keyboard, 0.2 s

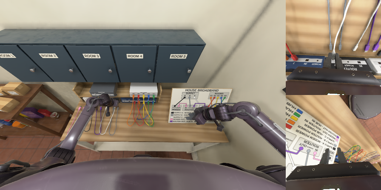R 308 585 274, -32 89 33, -71 0 -70, 25. L -241 698 428, 1 93 37, -100 -1 5, 11. Base. Head 0 52. Camera 769, 0 79 61, 100 0 0

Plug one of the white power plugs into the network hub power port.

L> d39 f6 i6 q1 l1 x11
